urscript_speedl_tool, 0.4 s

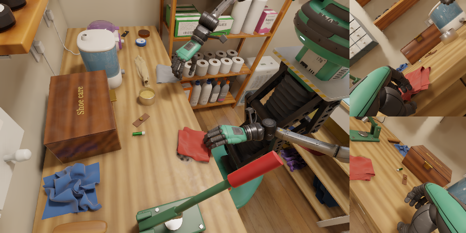R 92 476 621, 2 99 -11, -79 -5 -61, 44, tips 15 17 124, 21 76 125, 4 76 125, -13 76 122, -27 79 109. L 200 601 368, -59 80 -7, 80 60 8, 26, tips 15 -25 124, 21 -65 125, 4 -68 125, -13 -66 121, -28 -68 109. Base. Camera 614, 7 78 63, 100 -10 0

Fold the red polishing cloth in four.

speedl(in_tool([0.000, 0.000, 0.000, 0.00, 0.00, 0.00]), a=5) # right
rq_move(138) # right
set_thumb([0.000, 0.000, 0.000]) # right
set_index([0.000, 0.000, 0.000]) # right
set_middle([0.000, 0.000, 0.000]) # right
set_ring([0.000, 0.000, 0.000]) # right
set_little([0.000, 0.000, 0.000]) # right
speedl(in_tool([-0.001, 0.006, -0.006, 0.00, 0.00, 0.00]), a=5) # left
rq_move(217) # left
set_thumb([0.000, -0.017, 0.000]) # left
set_index([0.000, 0.010, 0.000]) # left
set_middle([0.000, 0.013, 0.000]) # left
set_ring([0.000, 0.012, 0.000]) # left
set_little([0.000, 0.013, 0.000]) # left
set_base([0.000, 0.000, 0.000])
